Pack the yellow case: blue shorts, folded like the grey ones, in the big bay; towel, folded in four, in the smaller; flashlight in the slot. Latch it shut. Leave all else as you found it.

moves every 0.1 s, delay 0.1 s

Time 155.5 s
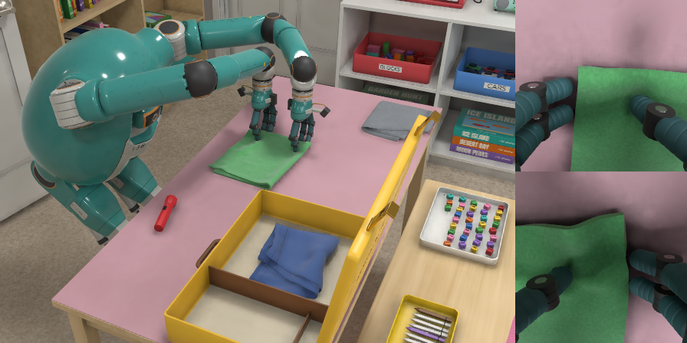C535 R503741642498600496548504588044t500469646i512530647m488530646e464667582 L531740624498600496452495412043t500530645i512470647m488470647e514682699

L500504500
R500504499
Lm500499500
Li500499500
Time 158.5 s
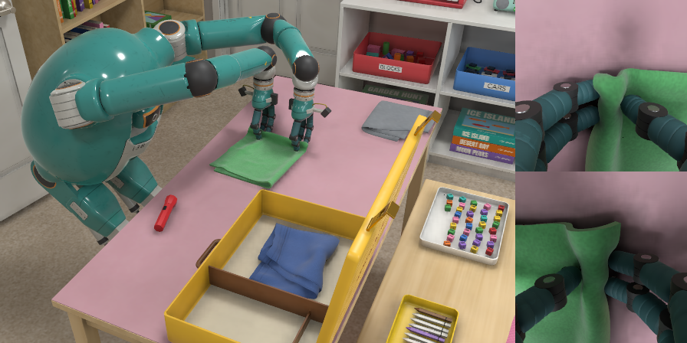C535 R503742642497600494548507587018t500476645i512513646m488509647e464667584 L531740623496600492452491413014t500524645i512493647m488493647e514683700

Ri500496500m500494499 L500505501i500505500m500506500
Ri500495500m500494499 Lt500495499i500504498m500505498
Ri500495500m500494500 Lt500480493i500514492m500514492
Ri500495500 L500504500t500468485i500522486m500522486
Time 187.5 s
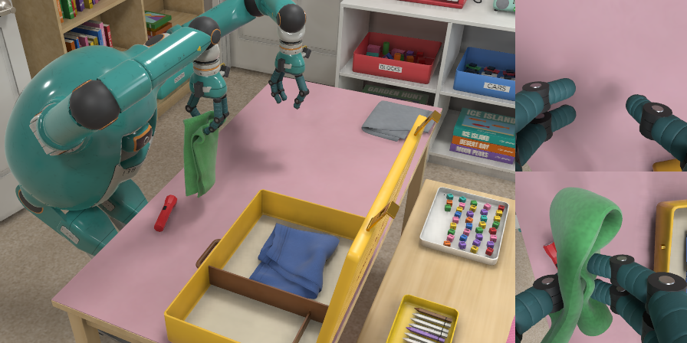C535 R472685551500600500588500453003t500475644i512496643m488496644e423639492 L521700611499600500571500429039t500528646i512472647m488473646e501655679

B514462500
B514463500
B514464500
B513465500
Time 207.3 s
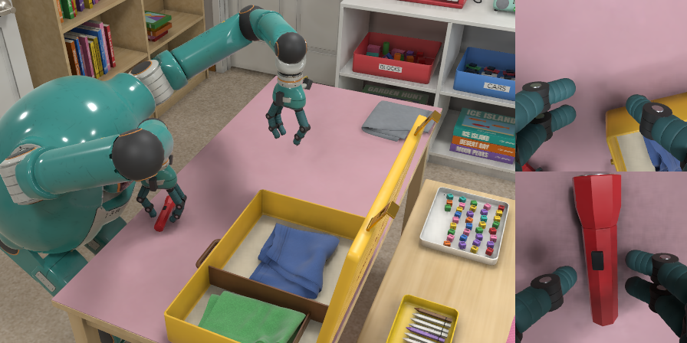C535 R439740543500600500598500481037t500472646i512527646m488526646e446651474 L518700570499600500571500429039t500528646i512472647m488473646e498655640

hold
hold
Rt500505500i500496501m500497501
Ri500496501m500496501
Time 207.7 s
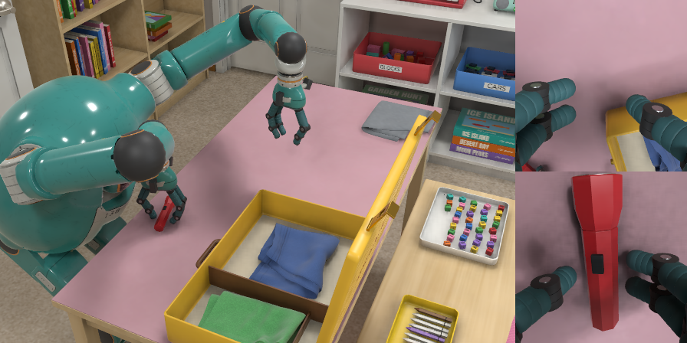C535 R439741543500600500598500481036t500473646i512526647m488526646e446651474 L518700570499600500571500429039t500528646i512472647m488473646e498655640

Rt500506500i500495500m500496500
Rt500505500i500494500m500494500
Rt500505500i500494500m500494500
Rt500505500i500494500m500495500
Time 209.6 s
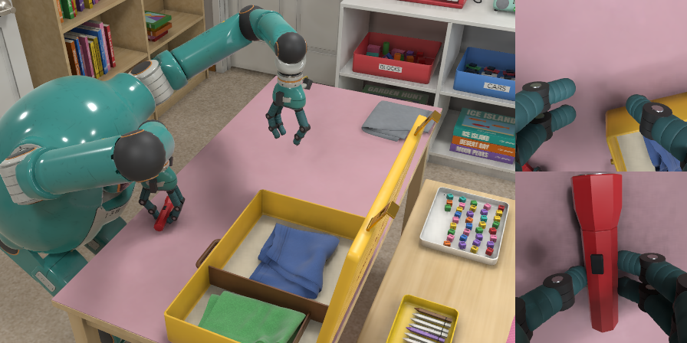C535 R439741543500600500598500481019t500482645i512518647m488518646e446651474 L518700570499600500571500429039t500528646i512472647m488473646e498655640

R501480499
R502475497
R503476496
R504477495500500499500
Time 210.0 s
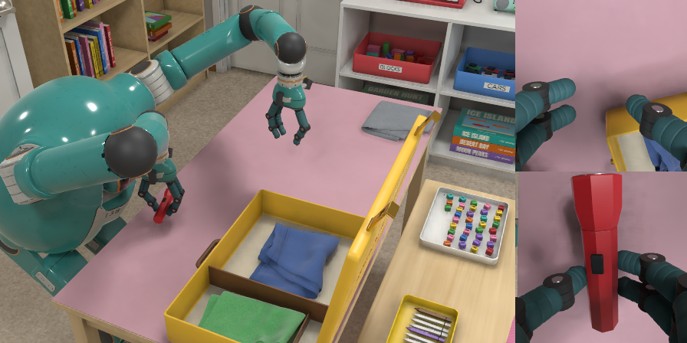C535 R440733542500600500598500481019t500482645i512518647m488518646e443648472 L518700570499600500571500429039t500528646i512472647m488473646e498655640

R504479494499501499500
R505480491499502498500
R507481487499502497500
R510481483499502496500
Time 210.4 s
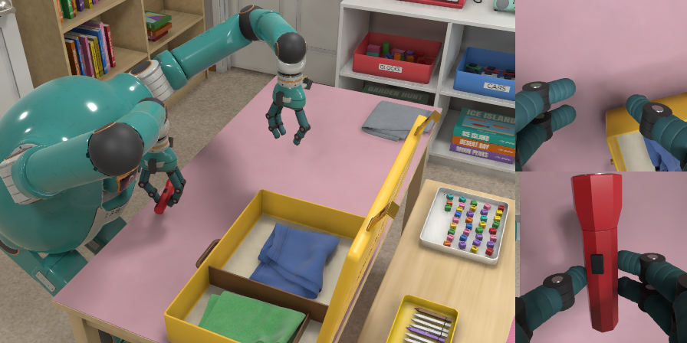C535 R442724539503600499598497480019t500482645i512518647m488518646e438644468 L518700570499600500571500429039t500528646i512472647m488473646e498655640

R512482479499502496500e485503479
R514482475499502496500e484508476
R516483472499503496500e480505476
R517484470498503496500e477500478
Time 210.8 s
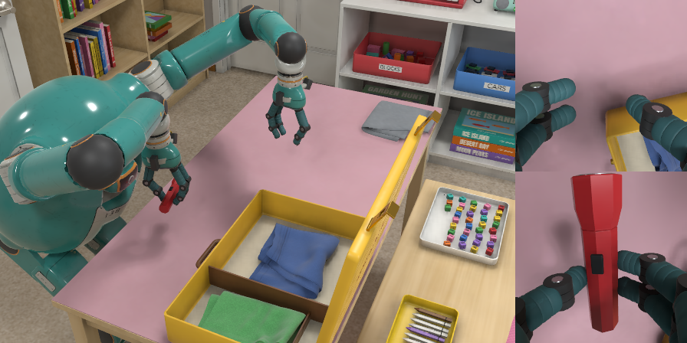C535 R448716529508600498597491477019t500482645i512518647m488518646e431644459 L518700570499600500571500429039t500528646i512472647m488473646e498654640

R518486468498503496500
R518489467499503496500
R518492468499503495500
R518495469498502494500
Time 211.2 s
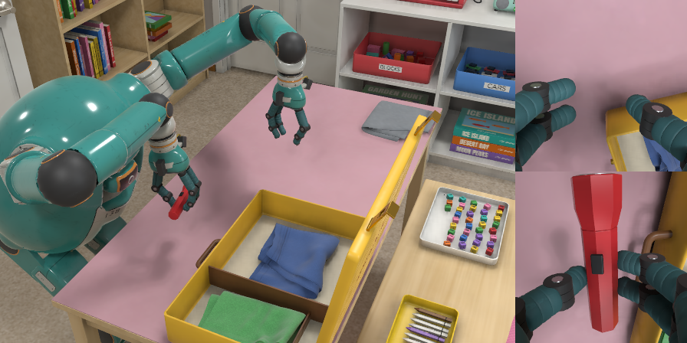C535 R457710514515599496595484472019t500482645i512518647m488518646e419646447 L518700570499600500571500429039t500528646i512472647m488473646e498655640

R518497469497502494500
R517498469497502494500
R517499468497502493500
R517499467497502493500e481505489
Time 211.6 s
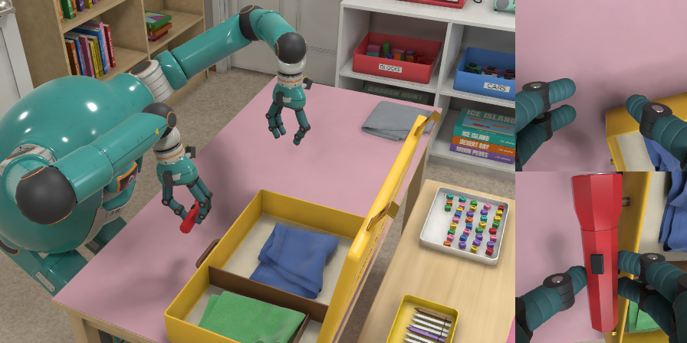C535 R464709502523597492592476470019t500482645i512518647m488518646e413649442 L518700570499600500571500429039t500528646i512472647m488473646e498655640

R518499467497503493500
R518498467497503493500
R518499467497502493500
R518500466497502493500
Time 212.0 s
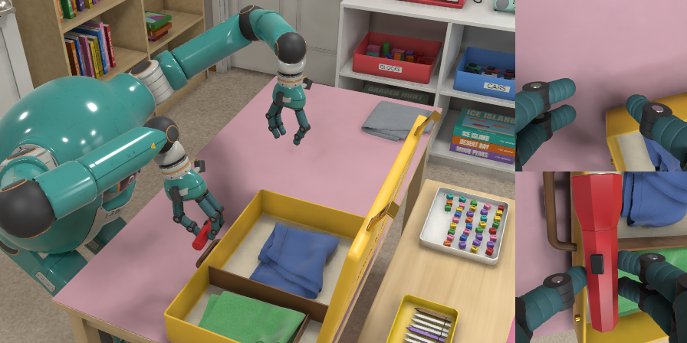C535 R472709487532594487588465468019t500482645i512518647m488518646e406652438 L518700570499600500571500429039t500528646i512472647m488473646e498655640

R519500467497502493500
R519499468497502492500
R519499469497502492500
R520499470497502493500e492504496
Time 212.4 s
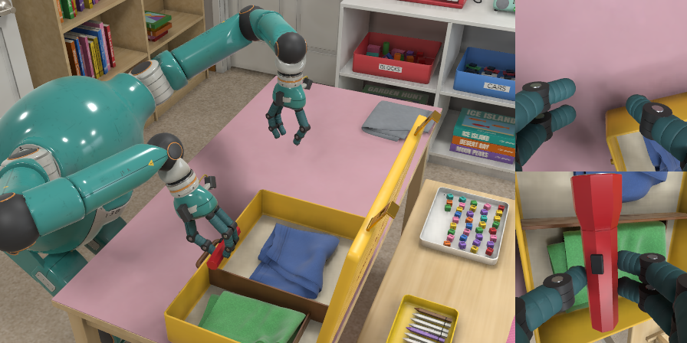C535 R481709473542589483583455467019t500482645i512518647m488518646e400656434 L518700570499600500571500429039t500528646i512472647m488473646e498655640

R520500471498502494500e495502498
R521500473498502493500
R521501474497502493500
R521502475497502494500
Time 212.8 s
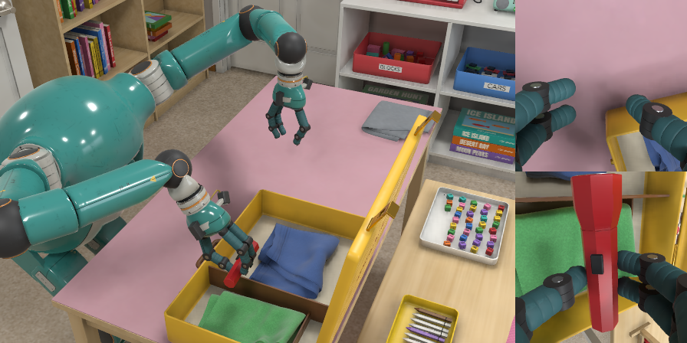C535 R491709460551583478576445466019t500482645i512518647m488518646e398658432 L518700570499600500571500429039t500528646i512472647m488473646e498655640

R522504476497501494500
R523506477497501494500
R523508478497501494500
R522510480497501494500
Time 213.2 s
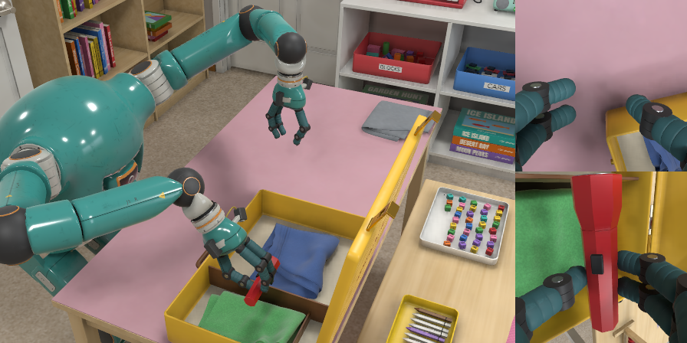C535 R501711449557578474571437467019t500482645i512518647m488518646e401662432 L518700570499600500571500429039t500528646i512472647m488473646e498655640

R521510482497501494500
R519510485498501495500e508505501
R517511487498501495500e507504501
R516512490
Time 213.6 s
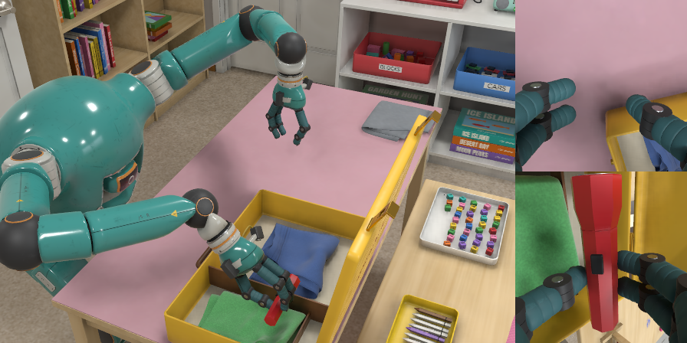C535 R509715443561573471566432468019t500482645i512518647m488518646e403664432 L518700570499600500571500429039t500528646i512472647m488473646e498655640

R514515492499500498500
R513517493499500498500
R511517494
R506510497
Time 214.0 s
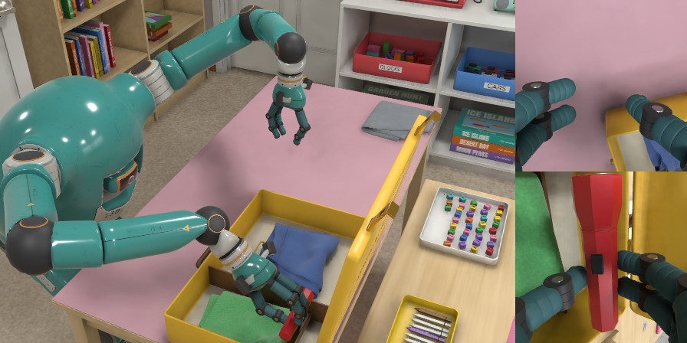C535 R515722440564571469564429469019t500482645i512518647m488518646e408667433 L518700570499600500571500429039t500528646i512472647m488473646e498655640

hold
hold
hold
R500501500
R501502500499500500500
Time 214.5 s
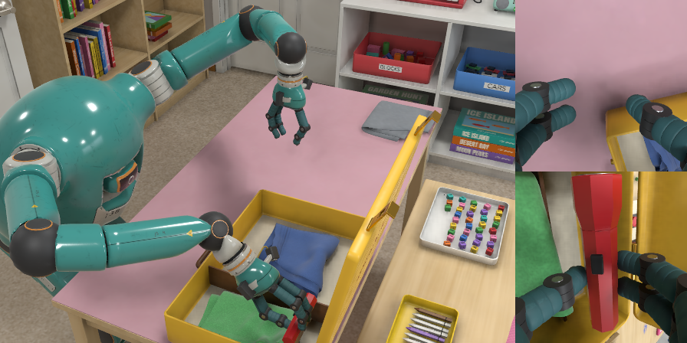C535 R516724439564571469563429469019t500482645i512518647m488518646e409669433 L518700570499600500571500429039t500528646i512472647m488473646e498655640

R502503499498500501500
R502503499498500501500
R502504499498500501500
R502505499497500501500
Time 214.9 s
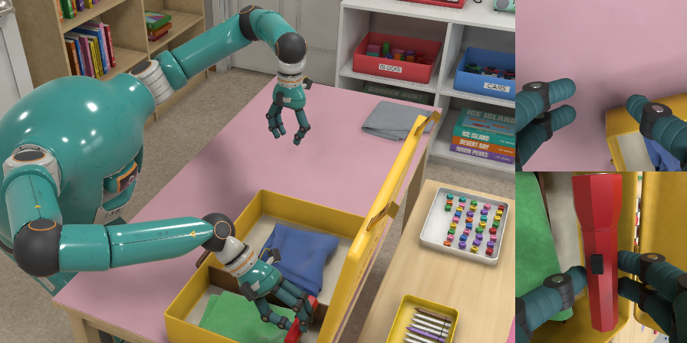C535 R517725439563570468564429471019t500482645i512518647m488518646e410669433 L518700570499600500571500429039t500528646i512472647m488473646e498655640

R502505499497500502500
R502505499497500502500
R502505499497500501500
R502505499497500501500
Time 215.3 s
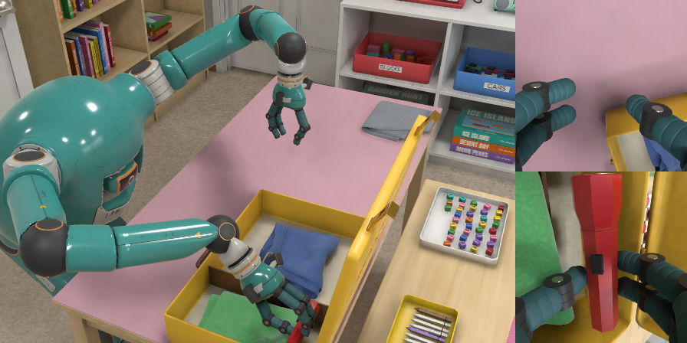C535 R518727439561570464566429474019t500482645i512518647m488518646e412670434 L518700570499600500571500429039t500528646i512472647m488473646e498655640

R502505500497500501500
R501505500497500501500
R501506499497500501500
R501506499498500501500
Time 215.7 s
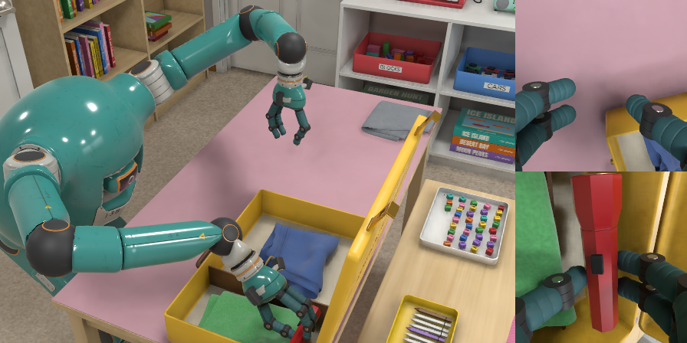C535 R518730438560570461567429477019t500482645i512518647m488518646e414671435 L518700570499600500571500429039t500528646i512472647m488473646e498655640

R501505500498500501500
R501505500498500501500
R501506500498500501500
R501506500498500501500e505498503
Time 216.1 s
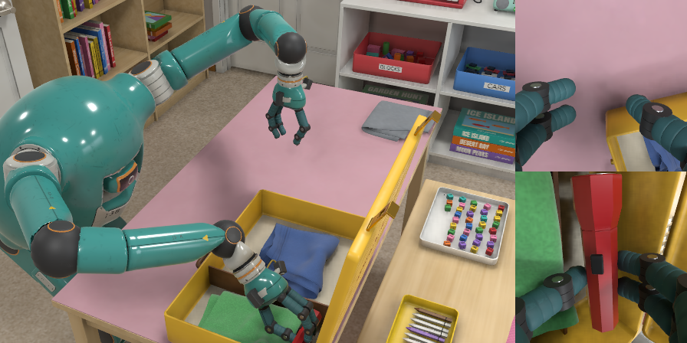C535 R519732438560569459568430480019t500482645i512518647m488518646e416672435 L518700570499600500571500429039t500528646i512472647m488473646e498655640

R500505500498500501500e505498503
R500499500500500500500e499502499
hold
hold
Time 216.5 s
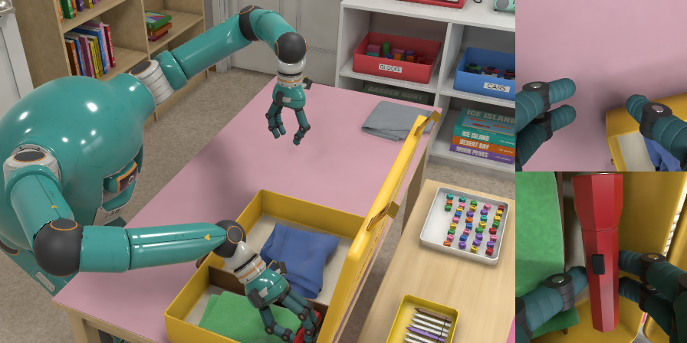C535 R519732438559569458568430480019t500483645i512518647m488518646e417672436 L518700569499600500571500429039t500528646i512472647m488473646e498654640

hold
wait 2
R500500500499500501500t500518492i500484494m500485494
R500499500t500509496i500492497m500493497
R500499500500500500500t500498500i500501499m500501500
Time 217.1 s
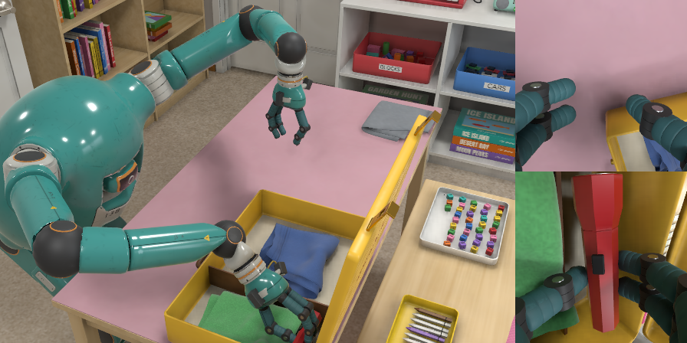C535 R519732438559569458569430481019t500482645i512518647m488518646e417672436 L518700570499600500571500429039t500528646i512472647m488473646e498654640

R499498500t500494501i500505500m500504501
Rt500494501i500505500m500505501
R499498501t500495500m500504500
Rt500496500
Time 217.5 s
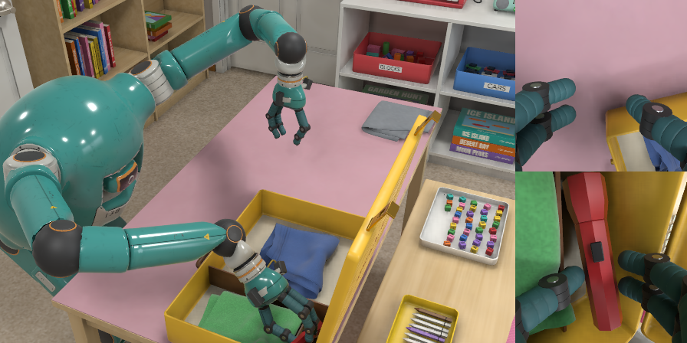C535 R519731438559569458569430481027t500478645i512522646m488522647e417672436 L518700570499600500571500429039t500528646i512472647m488473646e498654640

R499500501m500500499
R499500500t500497501i500499500
Ri500499500
hold
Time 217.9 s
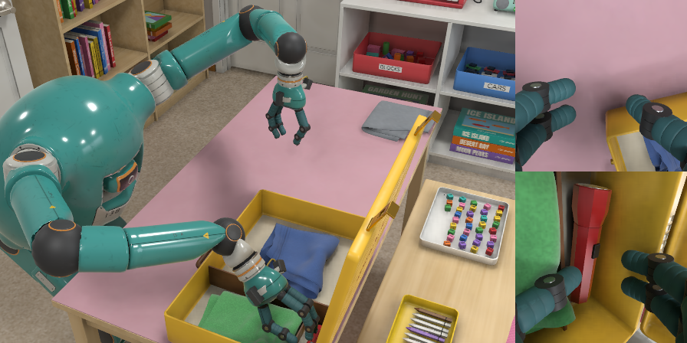C535 R519731439559569458569430481030t500476645i512523647m488523646e416671436 L518700570499600500571500429039t500528646i512472647m488473646e498654640

Rm500500501
R499500500t500492501i500505500m500505501
R498493500501500500500t500485500i500510500m500510500
R497484502503500500500t500484500m500509500
R496478503504501500500t500487500
R496475505505501501500t500499500
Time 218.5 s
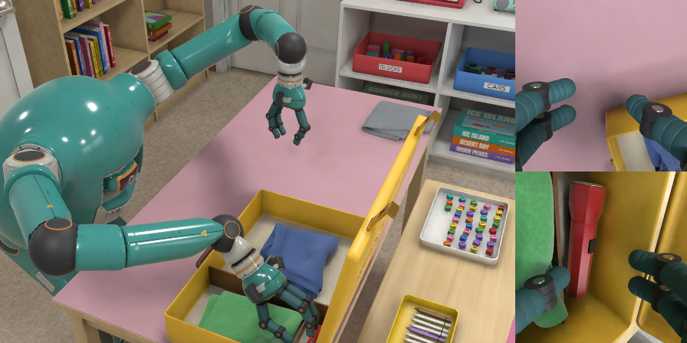C535 R517727439559570460569431479052t500462645i512531647m488531647e414669435 L518700570499600500571500429039t500528646i512472647m488473646e498655640

R496474508506500501500t500504500
R496473511506500501500t500506500
R497474514506500501500
R498474517506500501500e501485505
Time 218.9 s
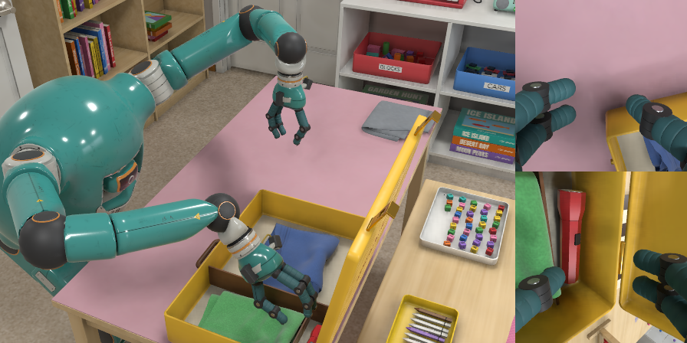C535 R516717442558574465569433474052t500464646i512533647m488533647e412666435 L518700570499600500571500429039t500528646i512472647m488473646e498654640

R499476518505500501500e503486506
R499479519505500501500
R500482519505500501500
R500485517504501501500
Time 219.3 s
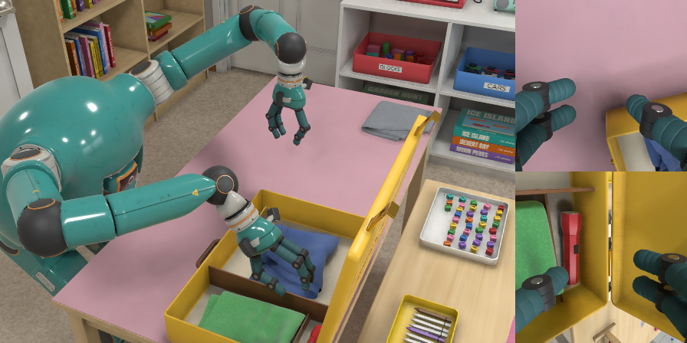C535 R515707450556577471570436468050t500466646i512533647m488533647e413661437 L518700570499600500571500429039t500528646i512472647m488473646e498655640

R500492511
hold
R500500500
hold
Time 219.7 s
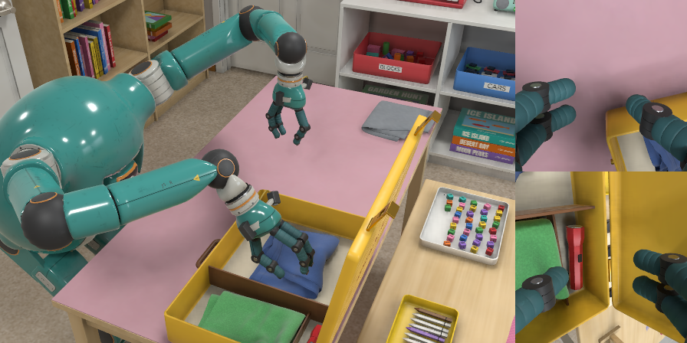C535 R515703455555579473571438466050t500466646i512533647m488533647e414659438 L518700570499600500571500429039t500528646i512472647m488473646e498655640

R501499500t500498500i500502500m500502500
R504493503499500499500
R506485506499499497500i500502500m500502500
R508479507498499495500
R510477507497500494500
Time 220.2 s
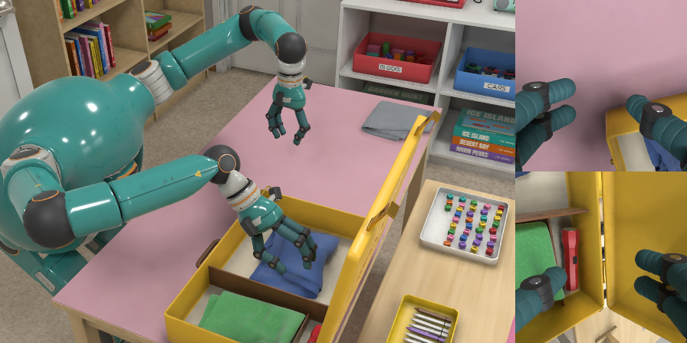C535 R516700456557577473570437467053t500464646i512534647m488534647e415658439 L518700570499600500571500429039t500528646i512472647m488473646e498655640

R512475507497500494500
R512474506497500494500e507490508
R513473505497500493500e506489508
R514472503497500493500
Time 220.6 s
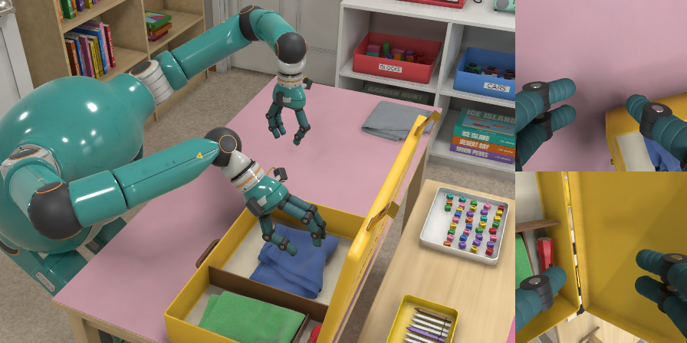C535 R521689459564571470564430469054t500464646i512535647m488535647e418655442 L518700570499600500571500429039t500528646i512472647m488473646e498655640

R514473501497500494500
R515472498497500495500
R516472497497500496500
R516472497498500496500
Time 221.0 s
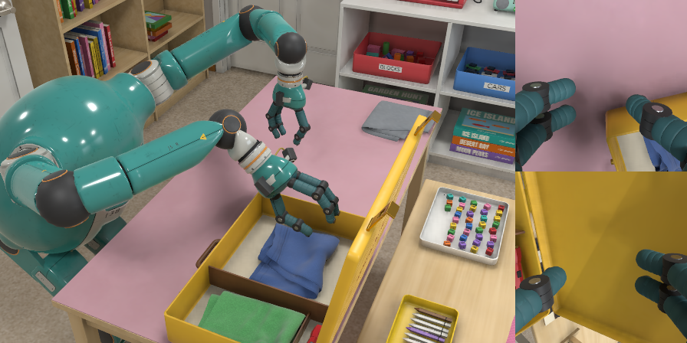C535 R527677459570564467558423472054t500464646i512535647m488535647e420652445 L518700570499600500571500429039t500528646i512472647m488473646e498655640

R516473497498500496500
R517475496498500496500
R517477497498500496500e511492513
R516478497499500497500
